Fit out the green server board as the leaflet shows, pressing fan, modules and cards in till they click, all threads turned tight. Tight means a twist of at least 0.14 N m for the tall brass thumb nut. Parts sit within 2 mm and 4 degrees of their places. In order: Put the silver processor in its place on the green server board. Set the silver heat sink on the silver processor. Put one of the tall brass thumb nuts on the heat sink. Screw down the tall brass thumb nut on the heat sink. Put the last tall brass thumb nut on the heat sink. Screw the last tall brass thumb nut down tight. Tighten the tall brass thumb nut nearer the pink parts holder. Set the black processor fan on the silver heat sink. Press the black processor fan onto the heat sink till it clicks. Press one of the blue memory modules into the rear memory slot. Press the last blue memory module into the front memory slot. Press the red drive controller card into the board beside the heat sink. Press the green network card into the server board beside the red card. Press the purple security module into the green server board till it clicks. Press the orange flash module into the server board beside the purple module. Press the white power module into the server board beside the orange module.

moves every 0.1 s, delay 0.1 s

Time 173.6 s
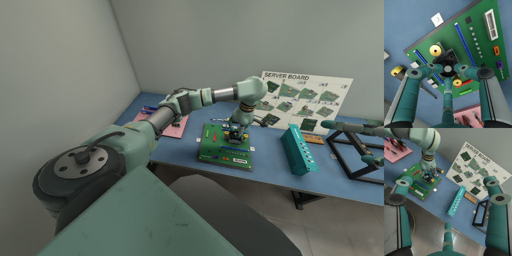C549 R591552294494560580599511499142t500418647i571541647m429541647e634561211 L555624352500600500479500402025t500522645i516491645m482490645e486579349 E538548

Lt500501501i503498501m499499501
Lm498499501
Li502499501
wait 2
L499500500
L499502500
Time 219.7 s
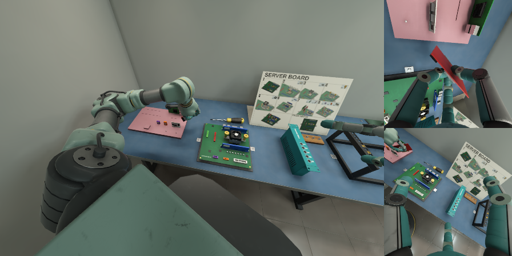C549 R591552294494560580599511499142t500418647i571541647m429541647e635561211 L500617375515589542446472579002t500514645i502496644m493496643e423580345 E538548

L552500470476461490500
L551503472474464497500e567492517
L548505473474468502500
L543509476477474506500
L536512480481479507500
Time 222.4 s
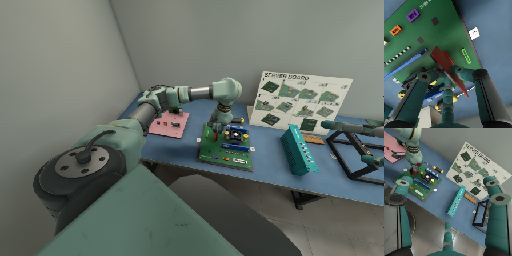C549 R591552294494560580599511499142t500418647i571541647m429541647e634561211 L532627356497600501403497524002t500514645i502496644m493496643e464578353 E538548

L500501498501504502500
L499502498
L499503499
L499504499
L500505499
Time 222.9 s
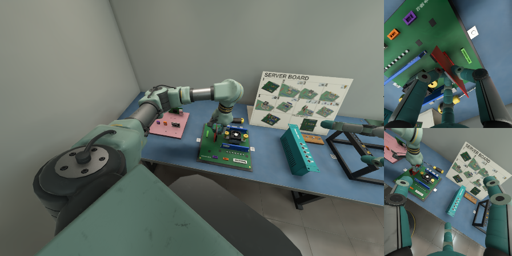C549 R591552294494560580599511499142t500418647i571541647m429541647e634561211 L532628356495600502404495528002t500514645i502496644m493496643e465578353 E538548

L500505499
L499506499
L499506499
L499507499
L499507500e503510497
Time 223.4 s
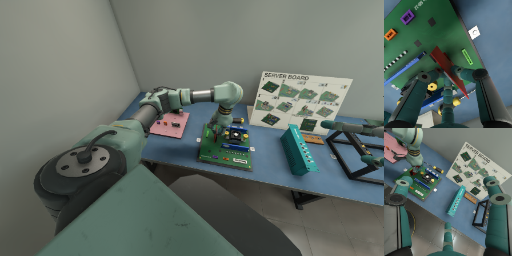C549 R591552294494560580599511499142t500418647i571541647m429541647e635561211 L532630356495600502404495528002t500514645i502495644m493496643e466580353 E538548

hold
hold
hold
L499503500499500500500
hold
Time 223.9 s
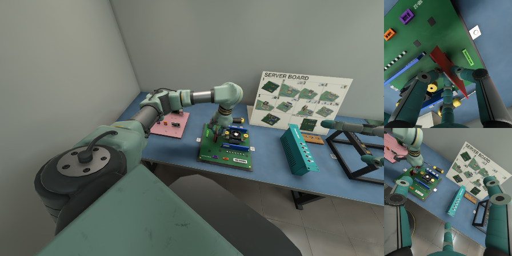C549 R591552294494560580599511499142t500418647i571541647m429541647e635561211 L533630356495600502404495528002t500514645i502495644m493496643e466581353 E538548

hold
hold
L498506500500500500500
L497508500
L496511499
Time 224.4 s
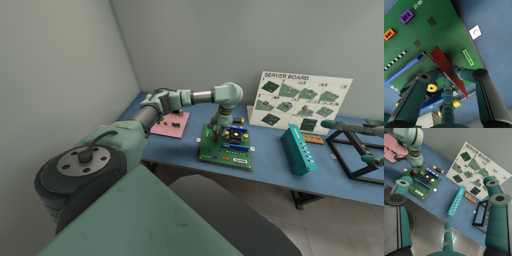C549 R591552294494560580599511499142t500418647i571541647m429541647e635561211 L533631356495600502404494528002t500514644i502495644m493496643e466581353 E538548

L495512499
hold
hold
L496512499
hold
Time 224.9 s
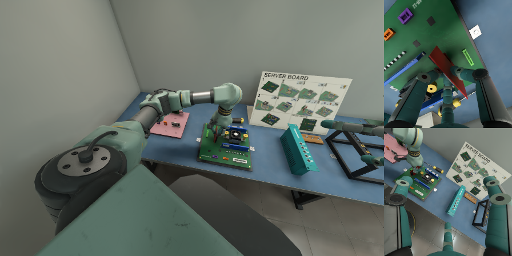C549 R591552295494560580599511499142t500418647i571541647m429541647e634561212 L532631357495600502404495529002t500513644i501495644m493495643e466582353 E538548

hold
L496508499t500465473
L497504499
L498500499
L499496499t500472481i470521466m532519469
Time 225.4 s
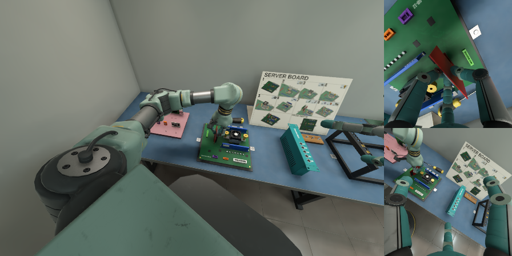C549 R591552295494560580599511499142t500418647i571541647m429541647e634561212 L532631356495600502404494528003t500513644i501495644m493495644e466581353 E538548

L499496499t500490495i487509491m513508492
Lt500501500i500499500m500500501
Lt500502500i501499500m499499500
Lt500502499i502499499m498499499
Lt500502499i502499499m498499499
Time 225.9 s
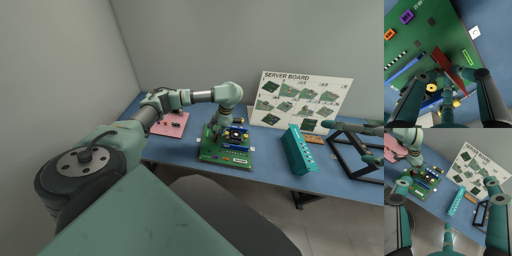C549 R591552294494560580599511499142t500418647i571541647m429541647e634561211 L532630356495600501404494528008t500517645i504493646m491494645e466580353 E538548

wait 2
Lt500499500
L499494499t500497500i501500500m499499500
L499487499t500499501i509497501m496498501
L499480500
L499475500t500500501
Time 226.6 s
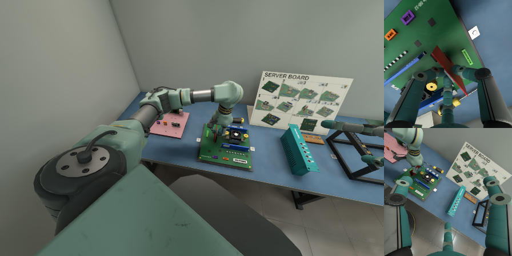C549 R591552294494560580599511499142t500418647i571541647m429541647e634561211 L532629356495600501404494528012t500517645i507491645m488492644e466579353 E538548

L495473503502502498500i504499501
L486474508507505495500t500501501i503500501m498499501e483492503
L474478517515511492500t500505501i505499501m495498502e464504500
L462485525524519489500i505499501
L453490531532525489500m496498501
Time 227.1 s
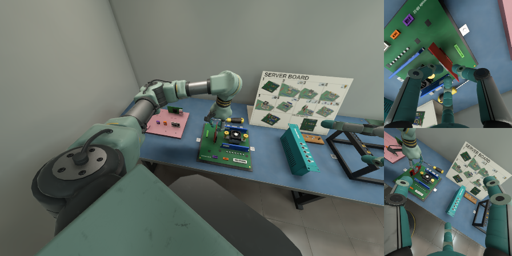C549 R591552294494560580599511499142t500418647i571541647m429541647e634560211 L529619358500600508406497533022t500519646i516489646m484490646e460574355 E538548

L450494533537530493500t500502500
L449496534537532501500
L450497535535534510500
L449498538529535519500
L449498540520536527500
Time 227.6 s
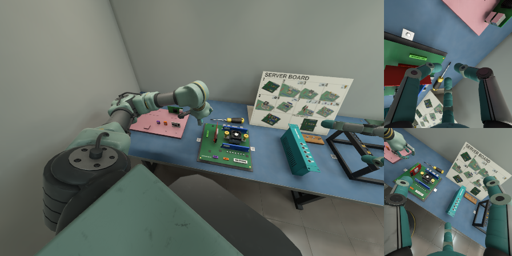C549 R591552294494560580599511499142t500418647i571541647m429541647e635561211 L510616374518585549426479564030t500523647i519488647m480489647e432584347 E538548

L448498541508537531500
L448499542496536533500
L450501541485535531500
L453503540477532526500
L458506536473528519500
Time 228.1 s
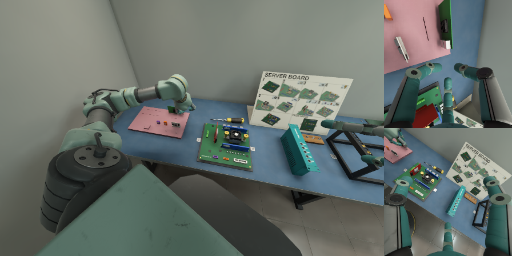C549 R591552294494560580599511499142t500418647i571541647m429541647e635561211 L489617391510586549482453586030t500523647i519488647m480488647e416576343 E538548

L463510531474523513500
L471513524478518508500
L480516516484513504500
L488514508490508502500
hold
